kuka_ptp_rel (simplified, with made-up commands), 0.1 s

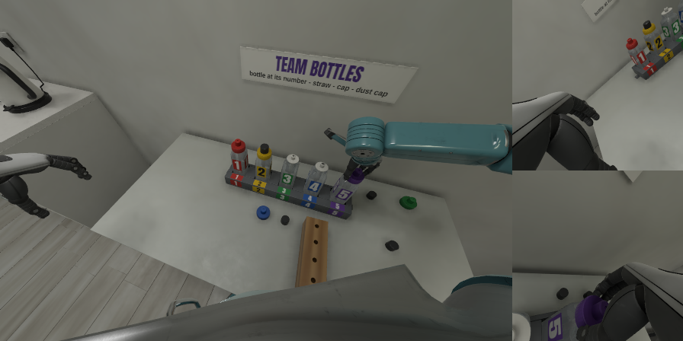R joints 86 66 -97 125 52 -106 136, 395 -381 189, 0 0 -100, 23 -97 0, 43, tips 15 16 124, 21 74 125, 4 75 125. L joints 113 96 -103 125 88 -58 5, 397 373 293, 0 0 -100, -90 43 0, 85, tips 15 3 124, 21 -97 125, 4 -97 125. Torso joints 352. Base. Camera 127 -13 621, 61 -11 -78, -18 -98 0

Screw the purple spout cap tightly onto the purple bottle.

R: PTP_REL {A1 -0.42, A2 -1.21, A3 1.27, A4 -2.22, A5 3.21, A6 -1.71, A7 5.00}
R: GRIP(28.1)
L: PTP_REL {A1 0.04, A2 0.10, A3 0.05, A4 0.09, A5 0.02, A6 -0.06, A7 -0.02}
L: GRIP(84.5)
